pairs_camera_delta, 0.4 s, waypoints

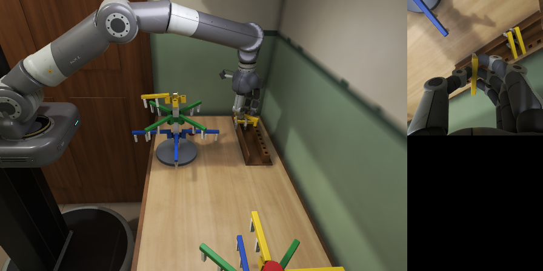R 153 -89 968, 2 79 61, 54 -53 66, 6, tips 0 -17 176, 30 13 178, 0 13 178, -30 13 178. Base. Camera 675, 4 -81 -58

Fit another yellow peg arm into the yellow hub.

position x=-45 y=-33 z=-34 rotation rx=-1.7 ry=+36.0 rz=+25.8 grip=-6 thumb thumb_x=+0 thumb_y=+22 thumb_z=-10 index index_x=+0 index_y=-11 index_z=-4 middle middle_x=+0 middle_y=-13 middle_z=-5 ring ring_x=+0 ring_y=-12 ring_z=-5 | base forward=+0 left=+0 turn_left=+0.0
